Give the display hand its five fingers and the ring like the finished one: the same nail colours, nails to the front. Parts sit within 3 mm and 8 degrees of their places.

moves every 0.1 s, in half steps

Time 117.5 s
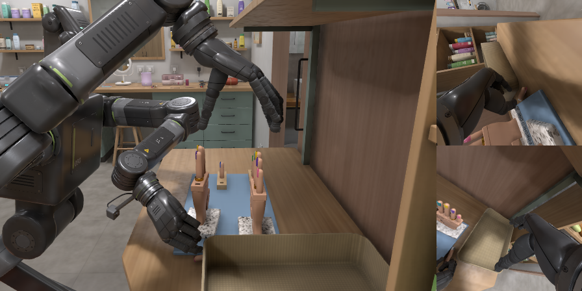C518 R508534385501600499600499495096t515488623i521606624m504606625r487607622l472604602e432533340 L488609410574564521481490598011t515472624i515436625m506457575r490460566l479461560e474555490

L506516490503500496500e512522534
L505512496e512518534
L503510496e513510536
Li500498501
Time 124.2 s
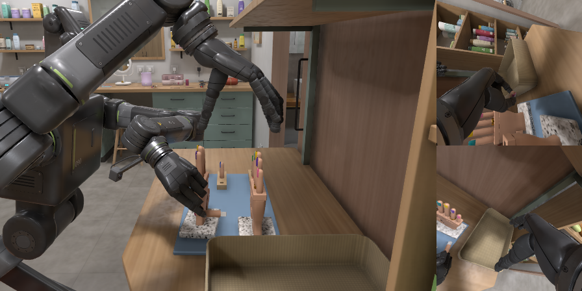C518 R508534385501600499600499495096t515488623i521606624m504606625r487607622l472604602e432534340 L490589415560580506471515594002t515465624i516441625m507456565r490457558l478459552e477563504

L520428523467486523500e513482587
L523430524468484525500e509498582
L526434530468484527500
L527438538470484526500
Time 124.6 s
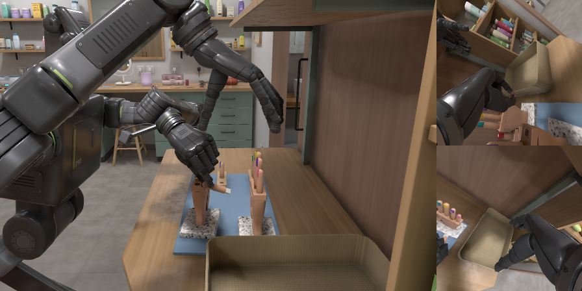C518 R508535385501600499600499495096t515488623i521606624m504606625r487607622l472604602e432534340 L494574420546589492457530585002t515465624i516441625m507456565r490457558l478459552e479560513

L529450550471484527500
L533462564473482527500
L539472575474482528500e490544607
L539480584474482528500
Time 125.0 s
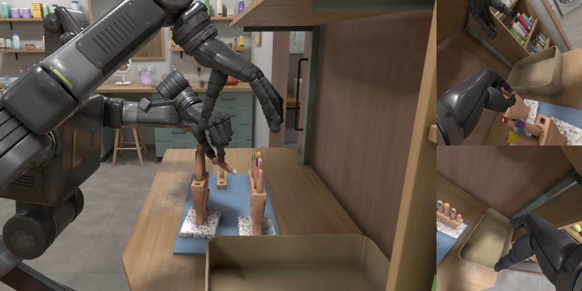C518 R508535385501600499600499495096t515488623i521606624m504606625r487607622l472604602e432534340 L500565432530593478441536572002t515465624i516441625m507456565r490457558l478459552e479564525

L536488592475482530500
L527494596475484530500
L517502599477484531500
L512510603479484530500
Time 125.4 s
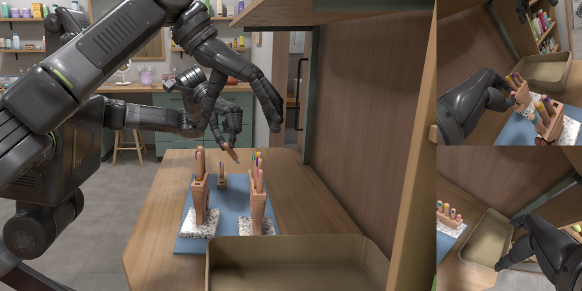C518 R508535385501600499600499495096t515488623i521606624m504606625r487607622l472604602e432534340 L506564452513592464426533558002t515465624i516441625m507456565r490457558l478459552e475572542

L509514605480484532500t501493498i501506498
L507518606480484532500
L506518608481484534500
L505518606483486533500t500491498i501508498m500499499r500500499
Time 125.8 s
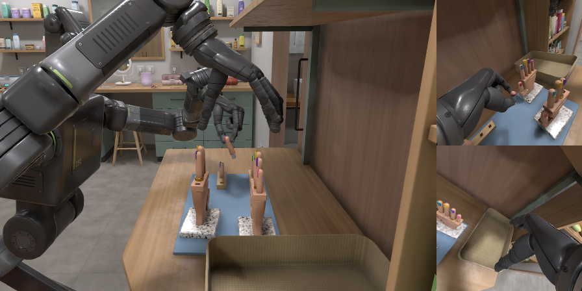C518 R508535385501600499600499495096t515488623i521606624m504606625r487607622l472604602e432534340 L507567474498587451413523544002t515465624i516441625m507456565r490457558l478459552e465579560

L504518605486488531500t500493498i501506498
L503522601487490528500t500494498e411512597
L498526597490492520500i501506498
L495530594494494514500
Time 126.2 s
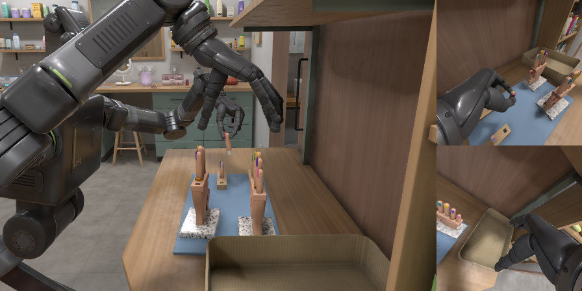C518 R508534385501600499600499495096t515488623i521606624m504606625r487607622l472604602e431534340 L507570495486580442407509536003t515465624i516441625m507455565r490458557l478459552e452581575

L492532593498496510500r500500501
L491534591499498507500
L491534591499498507500
L491534587499498507500
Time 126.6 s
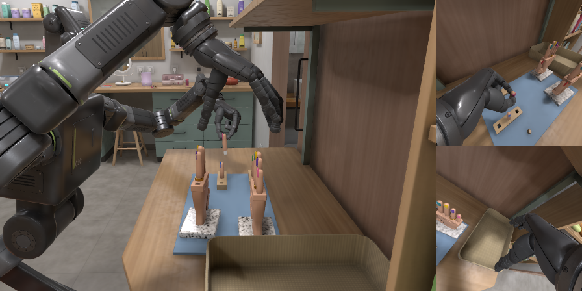C518 R508535385501600499600499495096t515488623i521606624m504606625r487607622l472604602e431534340 L505577515483578440406505533003t515465624i516441625m507455565r490458558l478459552e438582586

L493536572498498505500
L494538556498500505500
L496540533
L497542512
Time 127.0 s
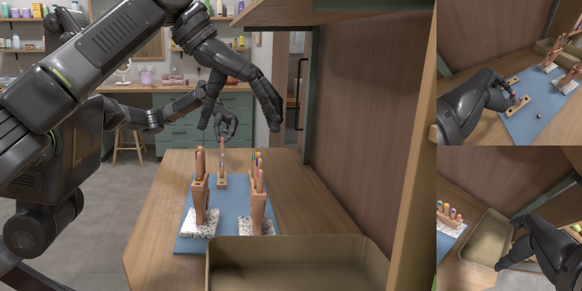C518 R508534385501600499600499495096t515488623i521606624m504606625r487607622l472604602e431534340 L504584528481577439405502532003t515465624i516441625m507455565r490458558l478459552e428582592

L499546498
L500546491
L499542489
L499538489
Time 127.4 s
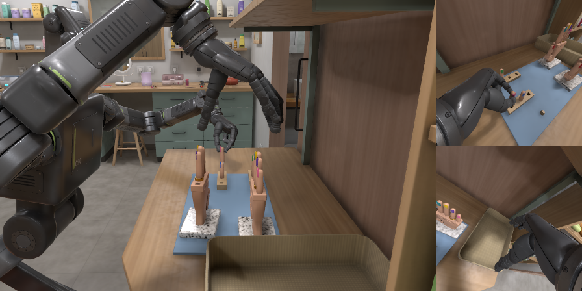C518 R508535385501600499600499495096t515488623i521606624m504606625r487607622l472604602e431534340 L504593528480577439406502533003t515465624i516441625m507455565r490458558l478459552e424584592

L500528491
L501520493
hold
hold
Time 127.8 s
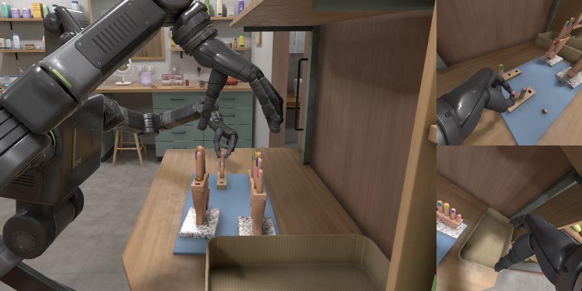C518 R508535385501600499600499495096t515488623i521606624m504606625r487607622l472604602e431534340 L504597527480577439405502533003t515465624i516441625m507455565r490458558l478459552e424585592

hold
Lt502493499
L499502494499500503500
L499504494497498504500
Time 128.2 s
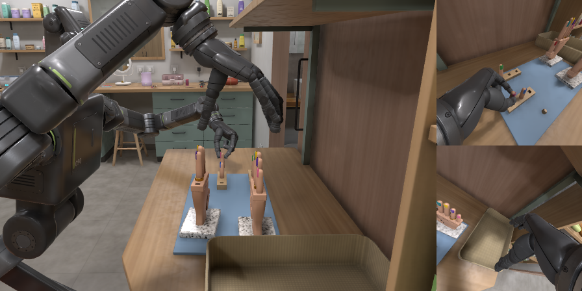C518 R508535385501600499600499495096t515488623i521606624m504606625r487607622l472604602e431534340 L504597527480576438405501532003t516465625i516441625m507455565r490458558l478459552e424586592

L499504494497498504500
L497502495497498504500
L497502495
L499504494
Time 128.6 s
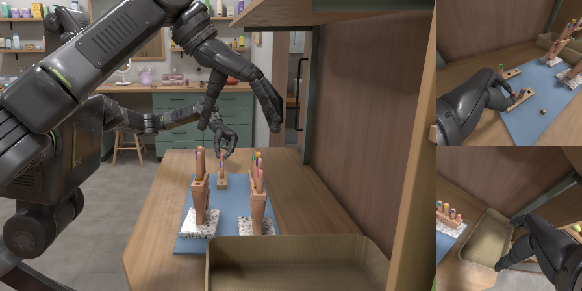C518 R508535385501600499600499495096t515488623i521606624m504606625r487607622l472604602e431534340 L503598527480575437405500531003t516465625i516441625m507455565r490458558l478459552e423586592

L499504494
L500504496
L500506496t500493498
L500508496
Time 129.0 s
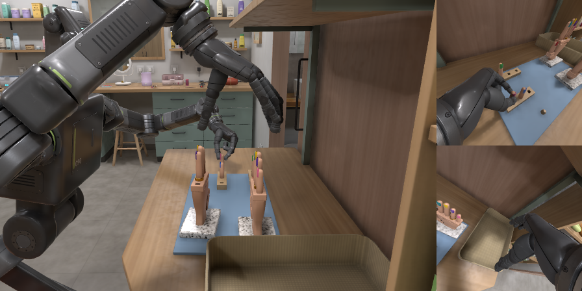C518 R508535385501600499600499495096t515488623i521606624m504606625r487607622l472604602e431534340 L504599527479575437405500531003t516465625i516441625m507455565r490458558l478459552e423586592

L499508494
L498508496
L498510496
L500512496
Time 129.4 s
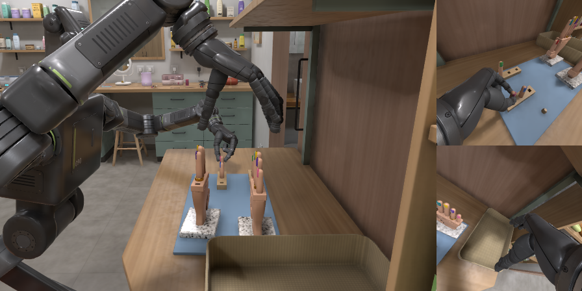C518 R508535385501600499600499495096t515488623i521606624m504606625r487607622l472604602e431534340 L503600527480575437405500531003t516465625i516441625m507455565r490458558l478459552e423587592

L500512496
L500512496
L500510496
L499508494
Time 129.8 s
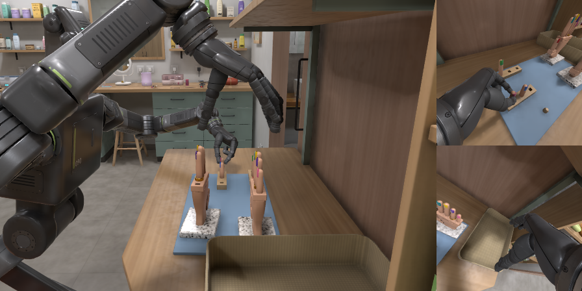C518 R508535385501600499600499495096t515488623i521606624m504606625r487607622l472604602e431534340 L504602527480575437405500531002t516465625i516441625m507455565r490458558l478459552e422587592

R496502497 L500498496t500492497
Lt500491497i501508498r500500499
R498502496 Lm500500499l500500499
Lr500499498
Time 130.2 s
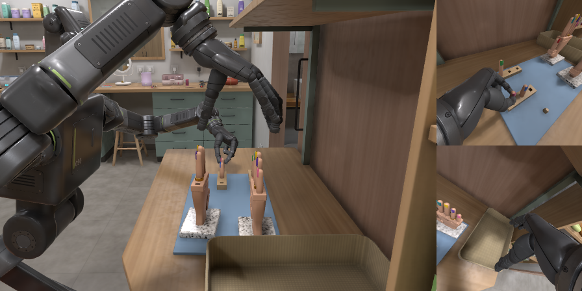C518 R508535385501600499600499495096t515488623i521606624m504606625r487607622l472604602e431534340 L504602527479575437405500531002t516465624i516441625m507455564r490458557l478459552e422587592

L497500495m500500498
hold
Lt500493498i501507498m500500499
Lt500497499i500503499
Lt500501500i500499500m500500501
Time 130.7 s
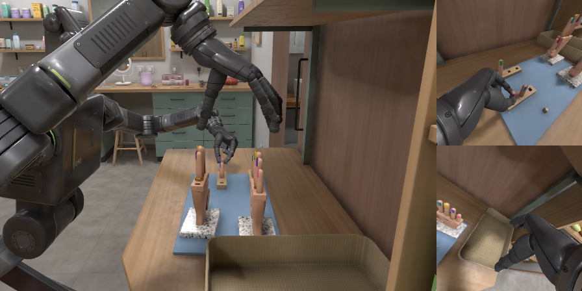C518 R508534385501600499600499495096t515488623i521606624m504606625r487607622l472604602e431534340 L503602527479575437405500531002t515465624i516441626m507455563r490457556l478459551e422587592

hold
Lt500502500i500498500
Li500498500
Lt500504500i499496500
Lt500507500i499494500m500501505r500502504l500500503
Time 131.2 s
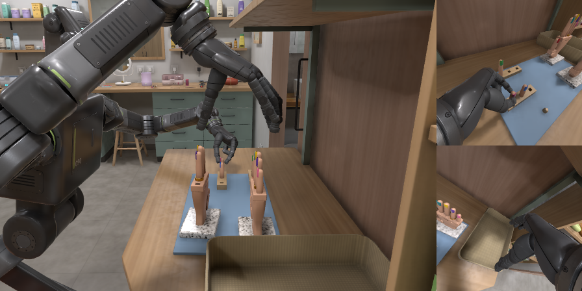C518 R508534385501600499600499495096t515488623i521606624m504606625r487607622l472604602e431534340 L503602527479575437405500531007t515468624i516437626m507455564r490457556l478459551e422587592

Lt500506500m500500504l500501503
Lm500501507r500502507l501503504
Lm499499504l501502504
Lm500500502r500500504l500500503
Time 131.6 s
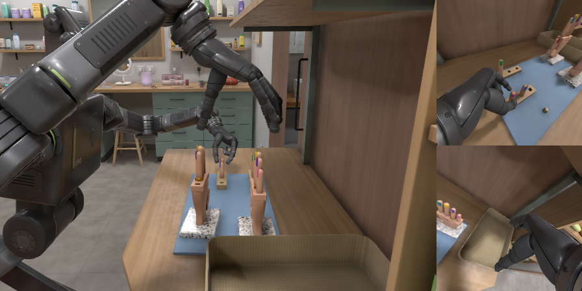C518 R508534385501600499600499495096t515488623i521606624m504606625r487607622l472604602e431534340 L503602527479575437405500531015t515473624i515432626m507456570r490459563l478461556e422587592

Lm500500502r500500502l500499503
L500496496m500500502r500500502l501500502
L501490497l501500502
L500480500502500499500m500500502
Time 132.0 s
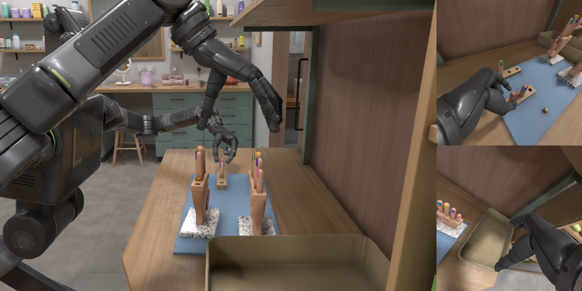C518 R508534385501600499600499495096t515488623i521606624m504606625r487607622l472604602e431534340 L504601527479575437405500531015t515474624i515432626m506456572r490459565l479461559e423587592

L502470504504500500500l500500501
L501464502513500496500
L501466497525502492500m500500501
L499474494535502490500
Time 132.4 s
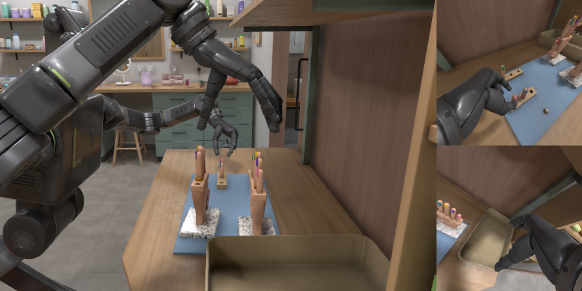C518 R508534385501600499600499495096t515488623i521606624m504606625r487607622l472604602e431534340 L504595529482581444405501531015t515474624i515432626m507456573r490459566l479461560e425583592

L499480489539500488500
L497488490533500490500
L497494490525500492500
L499498494513500496500
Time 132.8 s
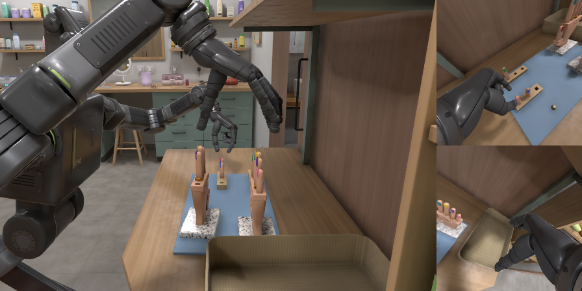C518 R508535385501600499600499495096t515488623i521606624m504606625r487607622l472604602e431534340 L504592528488593464405500531015t515474624i515432626m507456574r490459566l479461560e430581591

L499500494
hold
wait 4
L497500495
hold
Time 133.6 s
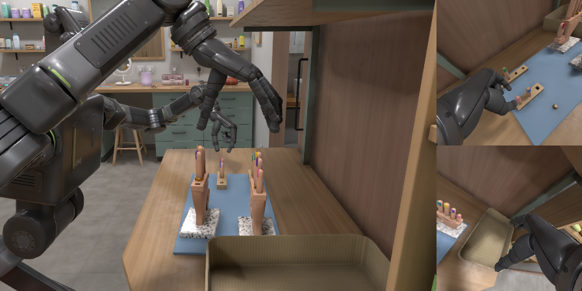C518 R508534385501600499600499495096t515488623i521606624m504606625r487607622l472604602e431534340 L504592528489593466405500531015t515474624i515432626m507456574r490459566l479461560e431580591

hold
L500500496
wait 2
Lt500506501i501493501m499500506
Lt500518502i502480502m498496525
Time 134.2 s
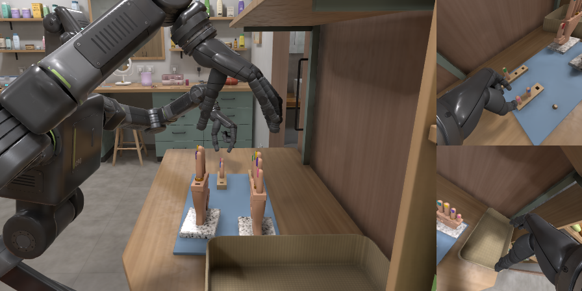C518 R508534385501600499600499495096t515488623i521606624m504606625r487607622l472604602e431534340 L504592528489593466405500531019t515476625i515429626m506457577r490459566l479461560e431580591

Lt500531500i505470500m497467546
Lt500532498i507471498m500444544
Lt500523497m502448526
Li504491498m501465506
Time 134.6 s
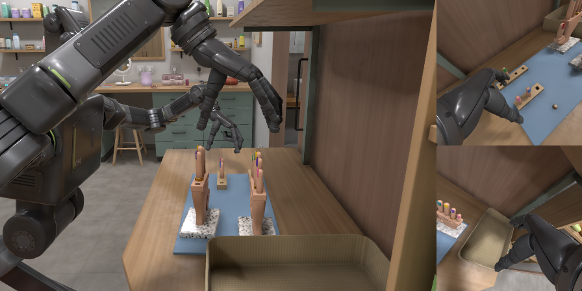C518 R508534385501600499600499495096t515488623i521606624m504606625r487607622l472604602e431534340 L504592528489593466405500531095t515510624i522396625m506404626r490459566l479461560e431580591

Lm501485500
hold
hold
hold
L499502494503502501500t500491501i500504501m500504499
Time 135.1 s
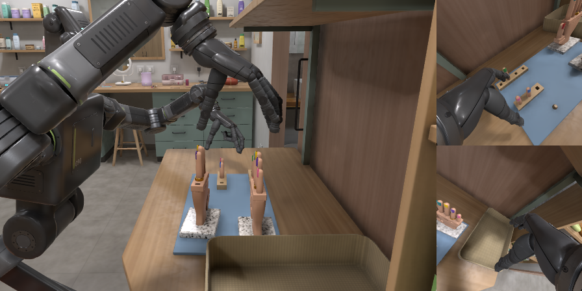C518 R508534385501600499600499495096t515488623i521606624m504606625r487607622l472604602e431534340 L504592528489593466405500531096t515512623i524395624m506394626r490459566l479461560e431580591

L499500494504502500500t500485502i500510501m500510500
L498500492505502497500t500484501i500512501m500511500
L498500492505502497500t500487500i500511500m500512500
L498500492505502497500t500489500i500510500m500511500
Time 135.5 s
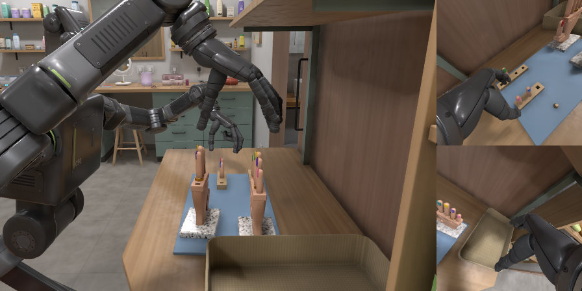C518 R508534385501600499600499495096t515488623i521606624m504606625r487607622l472604602e431534340 L504591528490595470405501533071t515494624i524409626m506408625r490459566l479461560e432580590

L498500492508502498500t500488500i500511500m500512500
L497500490510504497500t500485500i500511500m500512500
L497498488512504497500t500488500i500511500m500512500
L497498488513504494500t500491500i500511500m500512500
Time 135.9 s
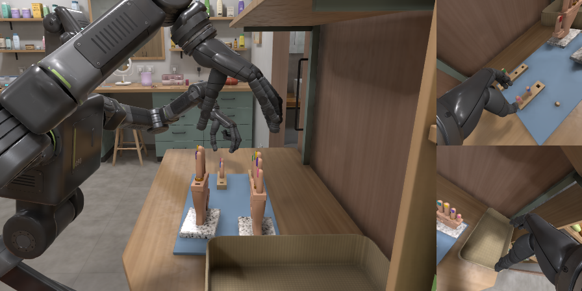C518 R508535385501600499600499495096t515488623i521606624m504606625r487607622l472604602e431534340 L504591527492597477406501535042t515479625i524422626m506422626r490459566l479461560e434580589

L495500489515504495500t500493500i500512500m500512500
L495500489513504496500t500498499i500502499m500502499
L497500488513504496500t500501500i500503500m500502500
L499502489513504496500t500500499i500502500m500501500
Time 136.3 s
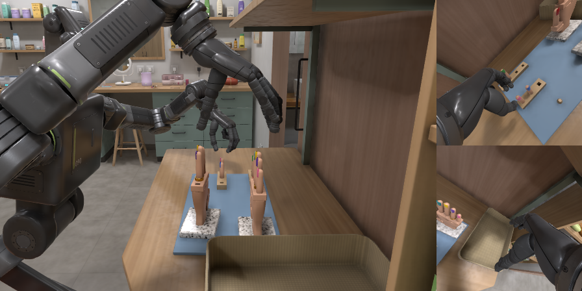C518 R508534385501600499600499495096t515488623i521606624m504606625r487607622l472604602e431534340 L503591526496599486407501537033t515476624i524429625m506429625r490459566l479461560e436580588

L497502488512506497500t500494499i500506499m500506499r500500499l500500499
L497504490512504497500t500499500i500502500m500502500r500500501l501500500
L497504490512504497500t500499500i500502500m500501500
L497506490510504497500t501495499i500504499m500503499r500500499l500500499
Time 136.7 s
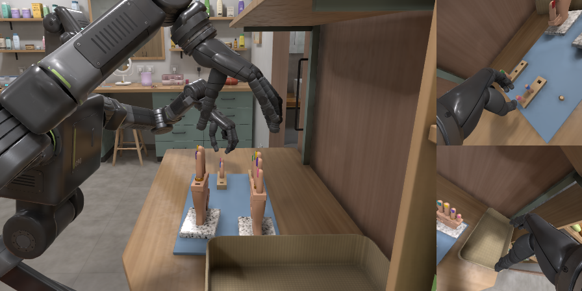C518 R508534385501600499600499495096t515488623i521606624m504606625r487607622l472604602e431534340 L503591526498600495408500540026t515473624i524433625m506432625r490459566l479461560e439580587

L497506490508504498500t500500501i500501500m500501500r500501500l499500500
L496508493506502499500t500495499i500502499m500503499r500500499l500500499
L497510495504500500500t500503501i500498501m500499501r500500501l500500501
L497512495504500498500
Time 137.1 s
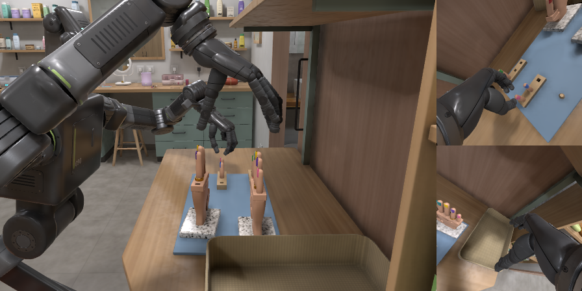C518 R508534385501600499600499495096t515488623i521606624m504606625r487607622l472604602e431534340 L503593525499600499409500541022t515471624i524434625m506434625r490460566l479461559e440580586

L499510494504502498500
L499508494
L499508494
hold
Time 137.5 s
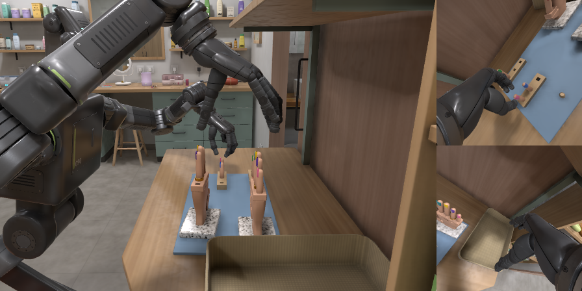C518 R508534385501600499600499495096t515488623i521606624m504606625r487607622l472604602e431534340 L503594525500600500409500542025t515473624i524433626m506433625r490460566l478461560e439581586

L498506496
L500506496
L499506494
L499504494
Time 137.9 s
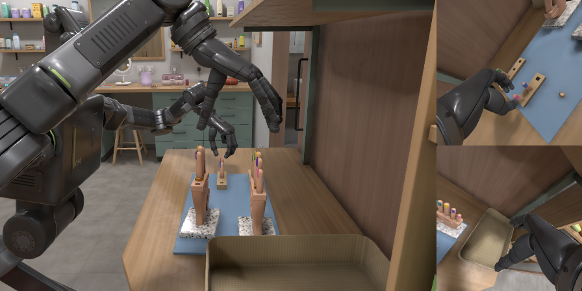C518 R508534385501600499600499495096t515488623i521606624m504606625r487607622l472604602e431534340 L503595525500600500409500542025t515473624i524433626m506433625r490460566l478461560e439581586

hold
hold
L498508496
L496516497
L496526497
